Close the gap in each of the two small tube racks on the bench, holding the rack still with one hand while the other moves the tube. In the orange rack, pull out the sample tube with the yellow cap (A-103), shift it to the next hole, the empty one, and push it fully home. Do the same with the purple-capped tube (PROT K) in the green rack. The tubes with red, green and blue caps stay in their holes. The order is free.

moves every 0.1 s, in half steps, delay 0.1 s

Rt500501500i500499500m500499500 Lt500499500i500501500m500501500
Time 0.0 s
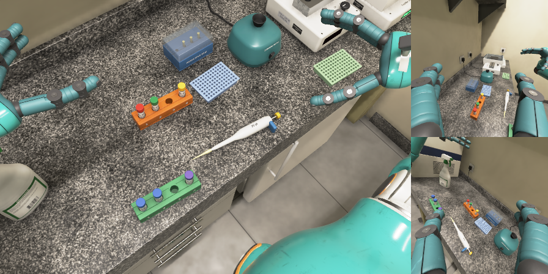C563 R551615346408529527513459590126t500425646i512574647m488574647e642661347 L443601331556508582582501443126t500575645i512426647m488426647e416661245

R490506506497500497500t500509500i500491500m500491500 L504510507497502503500t500491500i500509500m500509500
R470512514495500494500t500512500i500488500m500488500 L513524518494504508500t500488500i500512500m500512500
R452520524492502491500t500511500i500489500m500489500 L520538530489504512500t500489500i500511500m500511500
R438526531488504489500t500508499i500490499m500490499 L525550539486506517500t500491500i500511500m500511500
R430528535486502486500t500507500i500489500m500489500 L527558542484508518500t500493500i500511500m500511500
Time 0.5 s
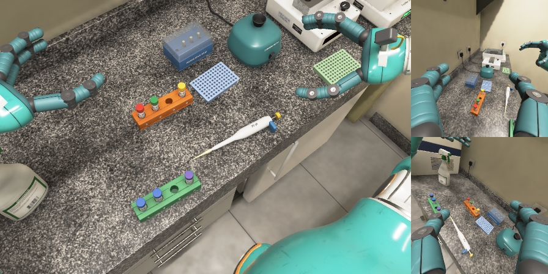C563 R543618350410535526512463592107t500437646i512561647m488561647e643656347 L446608335558517580581503441108t500563646i512438647m488438647e416660247

R429530536486502486500t500506500i500489500m500489500 L527558542484508518500t500494500i500511500m500511500
R430532538486504486500t500506500i500488500m500488500 L527560542483506520500t500494500i500511500m500511500
R430532538486504486500t500507500i500489500m500489500 L527560542483506520500t500494500i500509500m500509500
R430532535486502486500t500507500i500489500m500489500 L526560541485508520500t500493500i500504500m500504500
R430534535486502486500t500508500i500490500m500490500 L525560539484508518500t500492500i500504500m500504500
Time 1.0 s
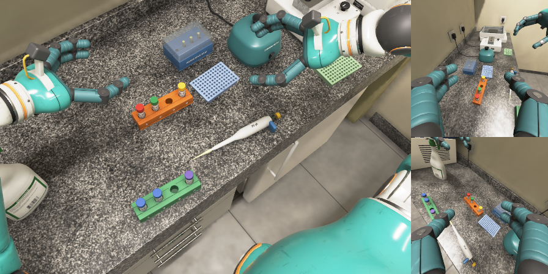C563 R523627360417551523510474596081t500447646i512545647m488545647e641633349 L454625347558539571575507434083t500554646i512453647m488453647e419657254

R430538535486502486500t500509500i500495500m500495500 L525564539483506520500t500502500i500501500m500501500
R432540534486502486500t500509500i500495500m500495500e432378481 L525564536483508520500t500491500i500511499m500511499
R434542534487504487500t500509500 L524564535484508518500t500499500i500501500m500501500
R434546534487504487500t500498500i500499500m500499500 L522566536485506520500t500495499
R436548533486502486500t500510498i500490498m500490498 L521568535485506520500
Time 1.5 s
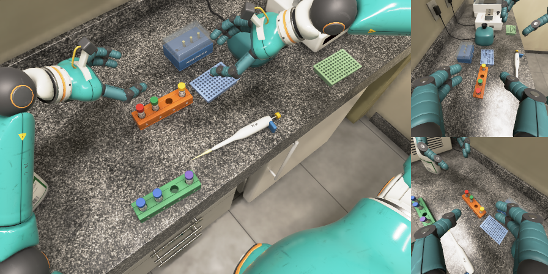C563 R505639370425564518510485598061t500459646i512537647m488537647e625600345 L460643357555560559568509428070t500546646i512459647m488459647e423655264

R439552530486502486500t500504500i500499500m500499500 L520570530483508520500
R445558528487504487500t500513498i500491499m500491499 L520570527483508520500
R452564524488504486500t500500501i500504501m500504501e420510525 L518570524484506518500
R460564518488502486500e438528531 L515566518486506517500
R472558513490502491500e453532528 L513558515489506515500
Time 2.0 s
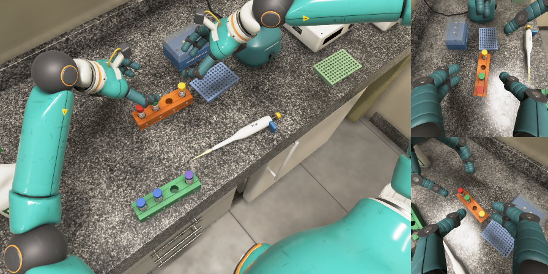C563 R490655377436576510511496599049t500466645i512532646m488532646e600593349 L465663364546577545562509422072t500545645i512456647m488456647e430653272

R482548507492502494500t500498500i500503500m500503500e470526520 L509546511493504511500
R490536503e484522516 L507534505
R496522501e495514509 L501522502498500501500
Re501506504
hold
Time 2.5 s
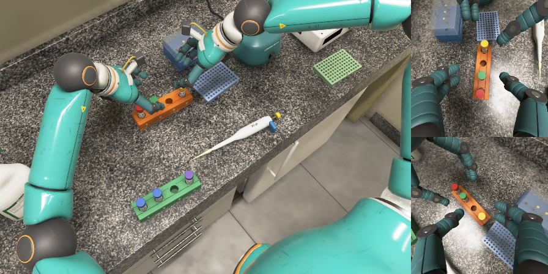C563 R486666378439579507512500599056t500463646i512536647m488536647e592600354 L467673366542582540559509420072t500545645i512456647m488456647e433655275

hold
R499500498
hold
hold
R501502502501500502500t500501500i500499500m500499500 L500504500t500499500i500501500m500501500
R501520504502496512500t500505500i500495500m500495500 L500526497t500496500i500503500m500503500
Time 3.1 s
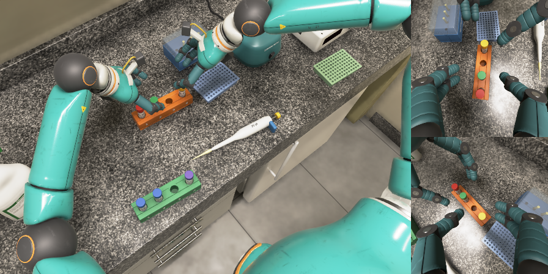C563 R486666378439579507512500599056t500463646i512536647m488536647e592600355 L467673366542582540559509420072t500545645i512456647m488456647e433655275

R504540507503492519500 L501550494t500482498i500513499m500513499e498538488
R505548506501494517500t500505500i500495500m500495500 L500562497t500497500i500502500m500502500
R503548503502496514500t500505500i500495500m500495500 L500562500t500481497i500515498m500515498
R500548500t500505500i500495500m500495500 L500560500t500506501i500497500m500497500
R500546500500498503500t500505499i500496499m500496499 L502558499500498500500
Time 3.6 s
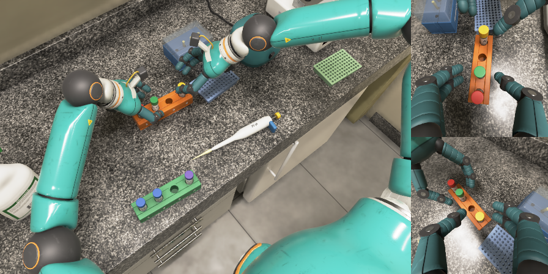C563 R487675379429570506508500600045t500468646i512531647m488531647e596607358 L467685365542582540559509420054t500535645i512464647m488464647e433663273

R500528500t500517495i500486497m500486497 L500536500
Rt500506499i500495499m500495499
Rt500514496i500488497m500488497
Rt500492502i500505501m500505501
Rt500499502i500499501m500499501 Lt500496500i500504500m500504500
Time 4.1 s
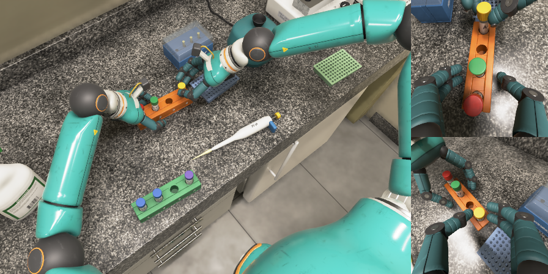C563 R487682379428569505507500600022t500481643i512520645m488520645e595610359 L467693365542582540560509420062t500540646i512461646m488461646e433667271

Rt500494503i500499502m500499502 Lt500495500i500505500m500505500
Rt500497501i500498501m500498501 L500500500t500495500
Ri500496501m500496501 Lt500495500i500505500m500505500
Ri500496500m500496500 Lt500495500i500505500m500505500
Ri500495500m500495500 Lt500495500i500505500m500505500
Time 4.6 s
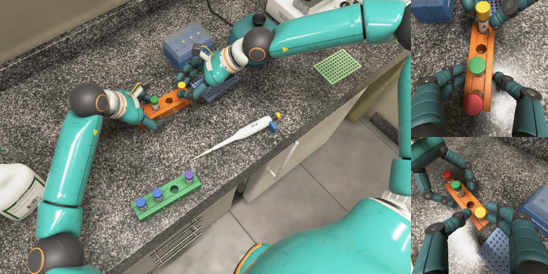C563 R487682379428569505507500600026t500476645i512519647m488519647e595610359 L467693365542582540560509420052t500535646i512466647m488466647e433667271

Ri500495500m500495500 Lt500495500i500505500m500505500
Ri500495500m500495500 Lt500495500i500505500m500505500
Ri500495500m500499500 Lt500495500i500505500m500505500
Ri500495500 Lt500497500i500502500m500502500
Ri500495500m500501500 Lt500491498i500506499m500506499
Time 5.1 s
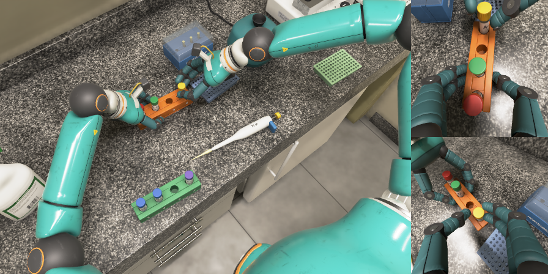C563 R487682379428569505507500600020t500476645i512512647m488514647e595610359 L467693365542582540560509420042t500530646i512471647m488471647e433667271

Rt500501500i500498499m500498499 Lt500486495i500510497m500510497
Rt500506499i500496498m500494498 Lt500484495i500512497m500512497
Rt500511497i500493496m500490497 Lt500483495i500513497m500513497
Rt500514495i500490495m500489496
Rt500509497i500493497m500492497
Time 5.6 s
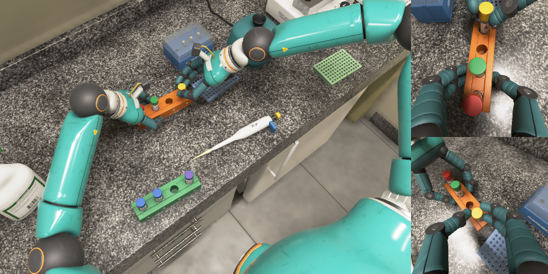C563 R487682379428569505507500600013t500479645i512508646m488511646e595610359 L467693365542582540559509420039t500528645i512472646m488472647e433667271

Rt500510497i500492498m500491497
Rt500510497
Ri500492497m500490496
Rt500511496
hold
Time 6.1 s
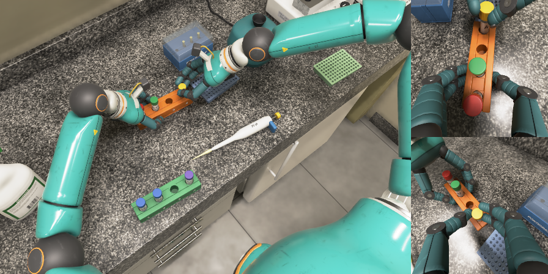C563 R487682379428569505507500600010t500480644i512506646m488510646e595610359 L467693365542582540559509420039t500528645i512472647m488472647e433667271

Rt500512496m500489496 L500502500
R500496500 L500508500
R500490500i500492496 L500516500
R500478500 L500518500
R498470501 L500518500
R498466501
R500466500
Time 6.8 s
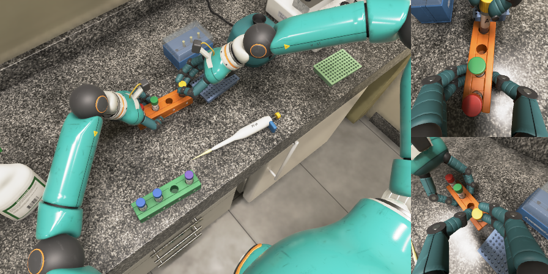C563 R487678379428569505507500600010t500481645i512506646m488510646e596609359 L467693365542581541559509420039t500528645i512472646m488472646e433668271

R496472498
R493484495
R485494492 L500514500
R477500485 L500510500
R473506483 L500508500
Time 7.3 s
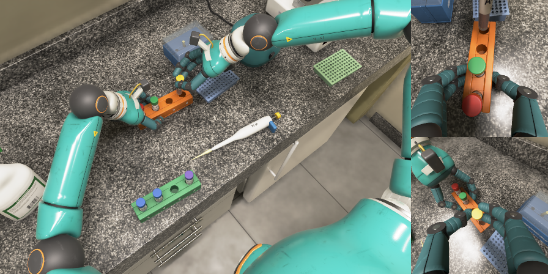C563 R485672378428569505507500600010t500481645i512506645m488509646e596606357 L467693365542581541559509420039t500528645i512472646m488472647e433668271

R473508483 L500506500
R480506488
R488504492e486502502 L500506500
R495504497e497504503
Re498502501
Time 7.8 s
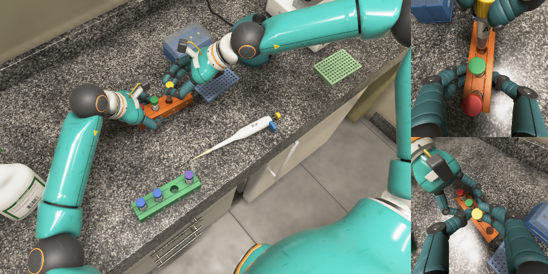C563 R479673374428569505507500600010t500481645i512506645m488509646e590604357 L467693365542581540559509420039t500528645i512472647m488472647e433667271

Rt500512495i500493497m500488494
hold
hold
R500502500
R501506502
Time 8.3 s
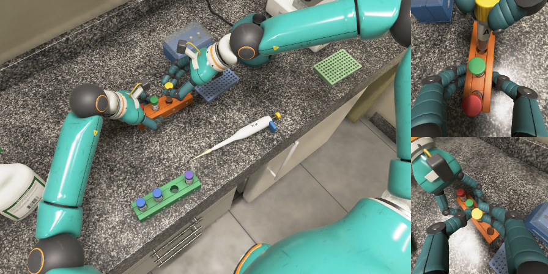C563 R479673374428569505507500600010t500481644i512506645m488509646e590605357 L467693365542581540559509420039t500528645i512472647m488472647e433667271

R501510502
R501512502e498508504
R500512500e498508504
R500510500e498508504
R500510500e498508504
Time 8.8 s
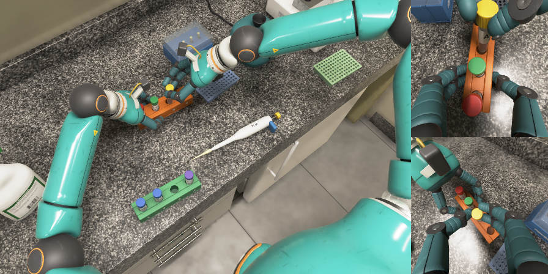C563 R479676374428569505507500600010t500481644i512506645m488509646e589606358 L467693365542581540559509420039t500528645i512472647m488472647e433667271

R498514501e497512505
R498516504e498516507
R498520504e494512505
R500498500500500500500e499496498 L498502501500500500500
Rm500490497
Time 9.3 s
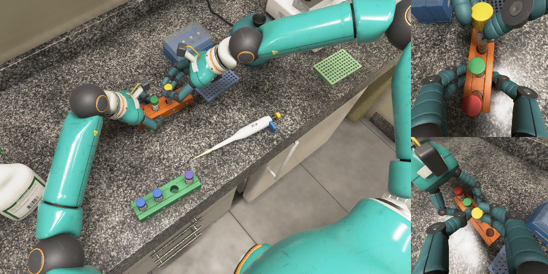C563 R478676374427568505507500600010t500481644i512507646m488508645e589608359 L467693365542581540560509420039t500528645i512472647m488472647e433667271

hold
R500502500 L500502500
Rm500488495
hold
R500498500
R503494500
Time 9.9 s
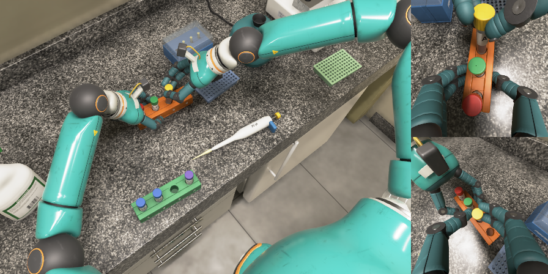C563 R479676374427569505507499600010t500481644i512506646m488509646e590607358 L467693365542581540559509420039t500528645i512472647m488472647e433667271

R504492502
hold
R500502500
R500506500
R500510500
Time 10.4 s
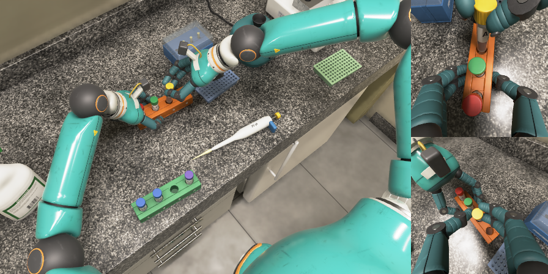C563 R479675374427568505507499600010t500481644i512506646m488509646e591607358 L467693365542581540559509420039t500528645i512472647m488472647e433667271

R500510500
R500510500
R498512501
R497514500
R496514501
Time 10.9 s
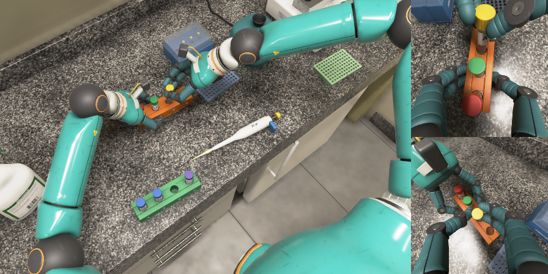C563 R479677374427568505507499600010t500481644i512506646m488509646e590608358 L467693365542581540560509420039t500528645i512472647m488472647e433667271

R496514501e495516507
R494514502e496520508
R497516503e495516507
R496514501e497512505
R497514503e497514505
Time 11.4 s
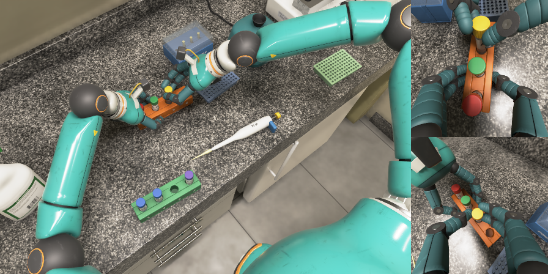C563 R478680375427569505507499600009t500481644i512506646m488509646e589611360 L467693365542581540560509420039t500528645i512472647m488472647e433667271

R498516501e494514505
R498516501e497508503
R498512501e500508503
R498512501e500508503
R498512501e497506503
